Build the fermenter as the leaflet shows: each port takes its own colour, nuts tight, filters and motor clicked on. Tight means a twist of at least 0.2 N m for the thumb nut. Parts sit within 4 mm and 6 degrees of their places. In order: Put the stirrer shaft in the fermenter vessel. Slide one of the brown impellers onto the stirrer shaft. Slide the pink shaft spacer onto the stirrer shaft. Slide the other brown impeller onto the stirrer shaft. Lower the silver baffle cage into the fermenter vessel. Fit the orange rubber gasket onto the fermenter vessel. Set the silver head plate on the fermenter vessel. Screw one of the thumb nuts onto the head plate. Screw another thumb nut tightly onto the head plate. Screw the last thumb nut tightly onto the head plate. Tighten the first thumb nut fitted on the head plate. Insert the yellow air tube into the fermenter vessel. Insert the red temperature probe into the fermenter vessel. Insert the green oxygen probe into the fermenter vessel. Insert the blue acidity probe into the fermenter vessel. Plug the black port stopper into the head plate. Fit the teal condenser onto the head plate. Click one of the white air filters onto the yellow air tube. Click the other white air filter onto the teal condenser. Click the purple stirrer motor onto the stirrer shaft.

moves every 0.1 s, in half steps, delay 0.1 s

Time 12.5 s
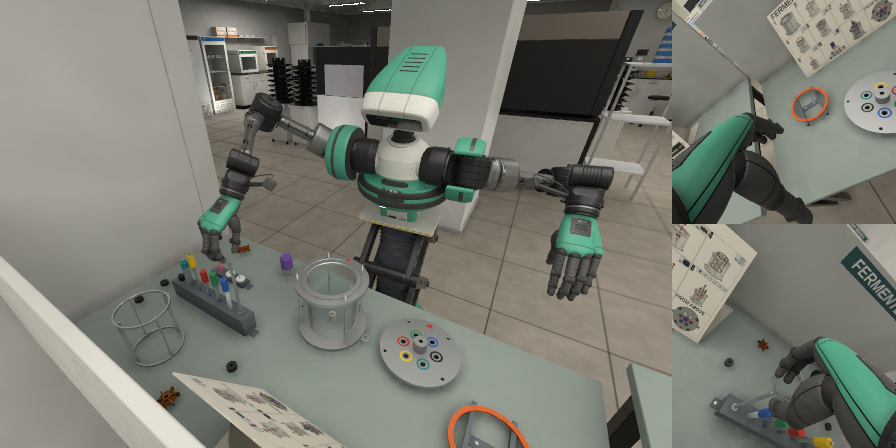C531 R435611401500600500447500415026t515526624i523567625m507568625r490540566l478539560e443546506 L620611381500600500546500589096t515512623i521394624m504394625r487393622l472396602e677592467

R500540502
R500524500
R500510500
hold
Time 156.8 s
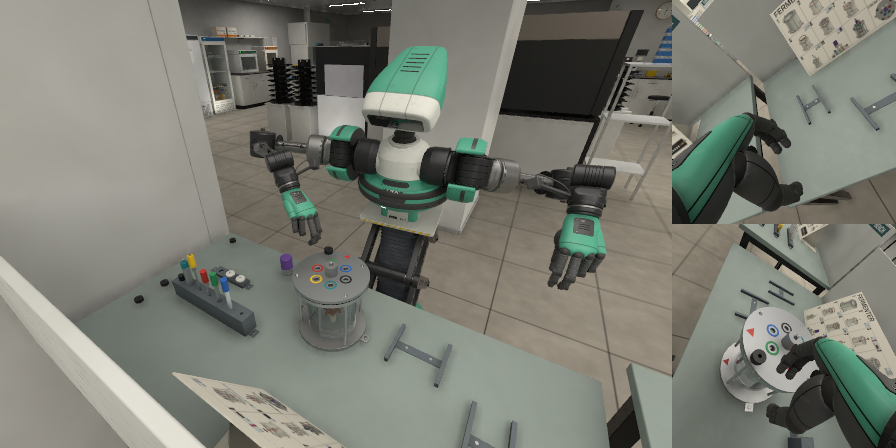C531 R478618433500600500556500417041t515519624i524574625m506575625r490540566l479539560e433578527 L622611381500600500544500590046t515484624i524423625m506423625r490460566l478461560e677594467

R411522520502530500500
R431520515502522502500
R452514512500512502500
R477506507500506502500
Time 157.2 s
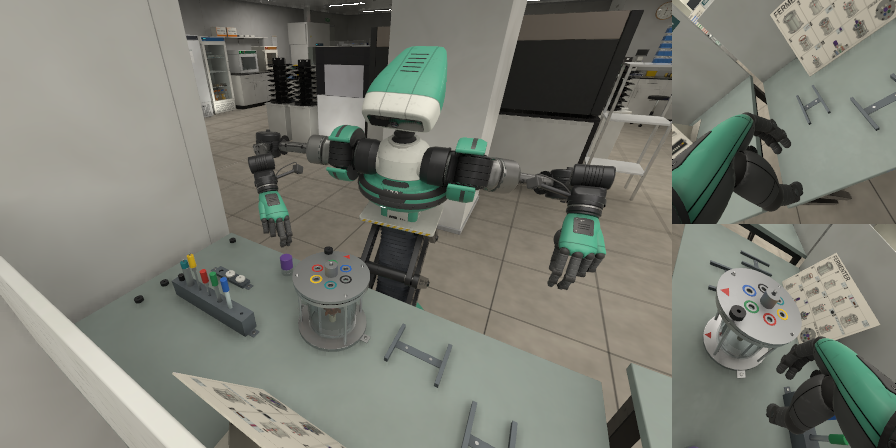C531 R461622437500600500539500408041t515519624i524574625m506575625r490540566l479539560e436581540 L622611381500600500544500590046t515484624i524423625m506423625r490460566l478461560e677594467

R492502501
hold
hold
hold
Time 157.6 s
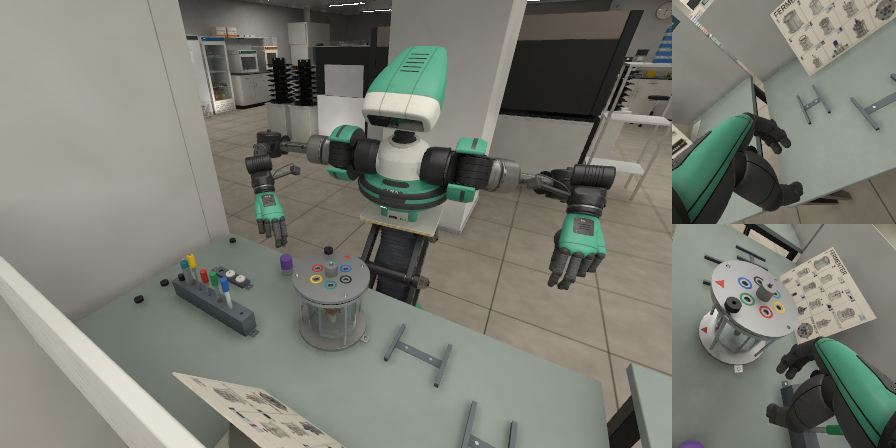C531 R459623437500600500537500407041t515519624i524574625m506575625r490540566l479539560e436582541 L622611381500600500544500590046t515484624i524423625m506423625r490460566l478461560e677594467

hold
B501497505
B504489519
B509478536
R494502501 B512472548
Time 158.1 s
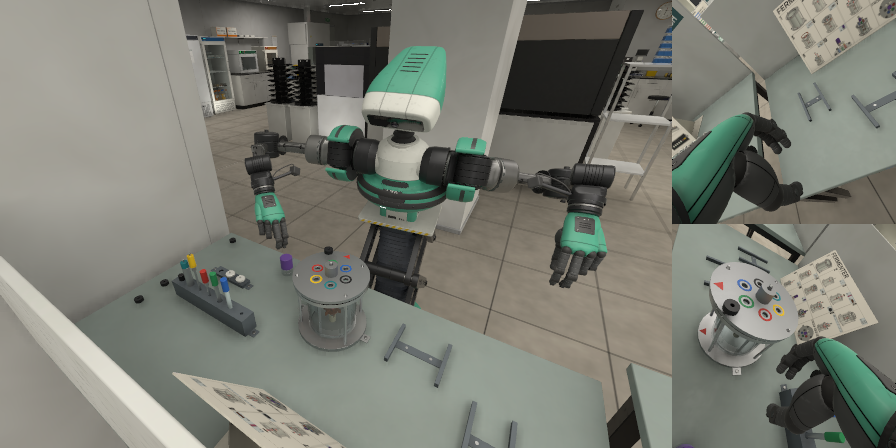C531 R459622433499600500541500409041t515519624i524574625m506575625r490540566l479539560e433582538 L625611384499600500541500591046t515484624i524423625m506423625r490460566l478461560e676594470

R492504501500500498500 B513471549
B510477540
B505487523
hold
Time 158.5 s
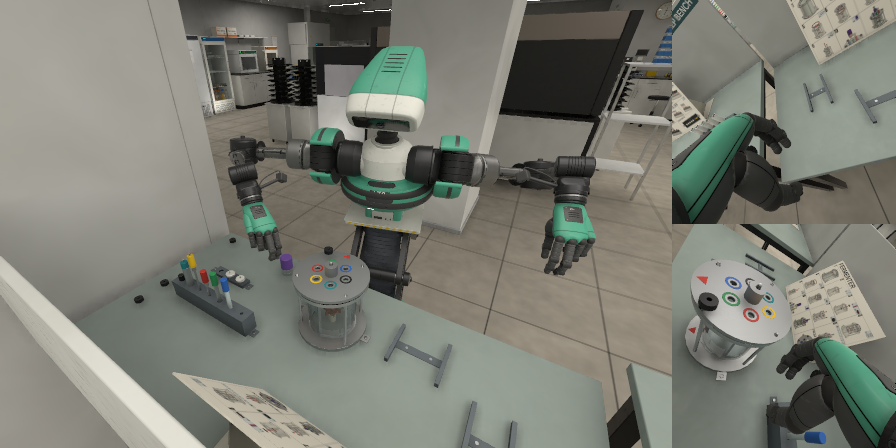C531 R455623421500600500552500415041t515519624i524574625m506575625r490540566l479539560e418582522 L625610393500600500529500596046t515484624i524423625m506423625r490460566l478461560e668594486

hold
hold
hold
R494502499
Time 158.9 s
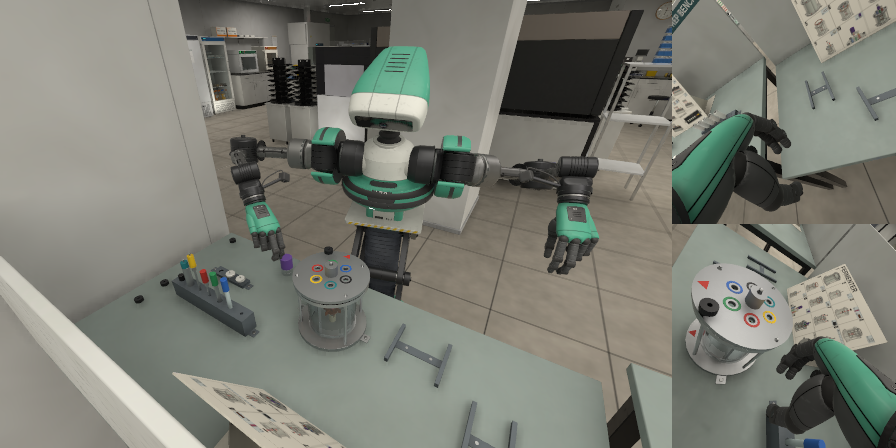C531 R457622421500600500553500415041t515519624i524574625m506575625r490540566l479539560e417582520 L628611394500600500528500596046t515484624i524423625m506423625r490460566l478461560e667594487

hold
hold
R479496493500504500500
R452496484500510500500
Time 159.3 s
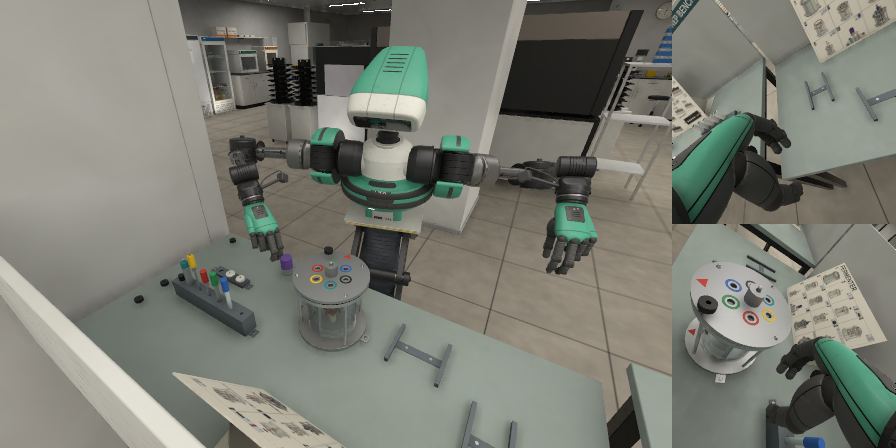C531 R456622421500600500552500415041t515519624i524574625m506575625r490540566l479539560e417582520 L627611394500600500529500596046t515484624i524423625m506423625r490460566l478461560e667594487

R424496476500518500500
R409494470500526500500
R396490464500534500500
R390490463500538500500
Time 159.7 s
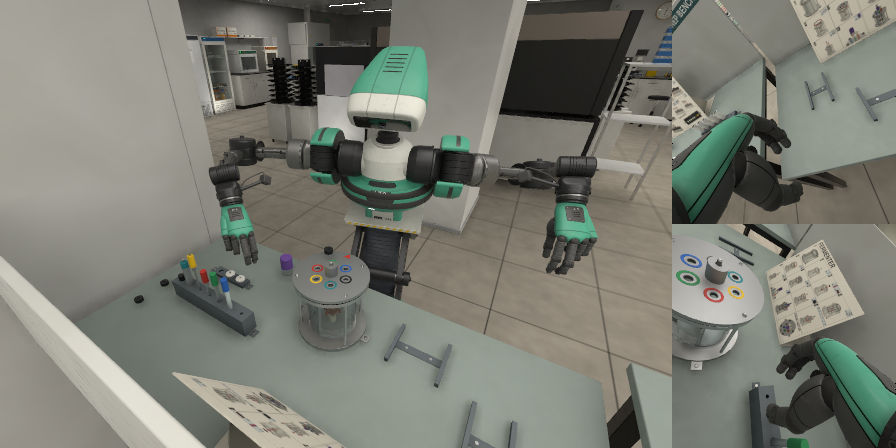C531 R439621415500600500539500408041t515519624i524574625m506575625r490540566l479539560e417582519 L627611394500600500529500596046t515484624i524423625m506423625r490460566l478461560e667594487

R386496465500542502500
R381500470498544502500
R380506476498544502500
R381512484500544502500
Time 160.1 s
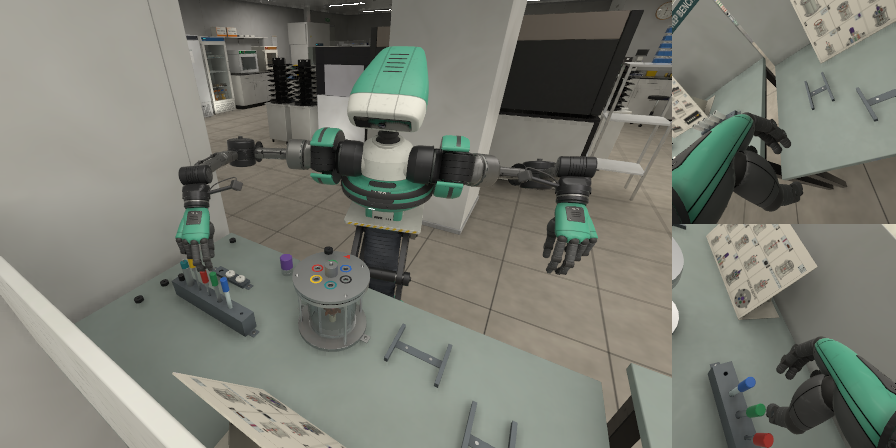C531 R415621408501600500509500400041t515519624i524574625m506575625r490540566l479539560e416582516 L627611394500600500529500596046t515484624i524423625m506423625r490460566l478461560e667594487

R382522494500544502500
R383528503498544502500
R385536513498542502500e497500492
R388542520500540502500e499498492
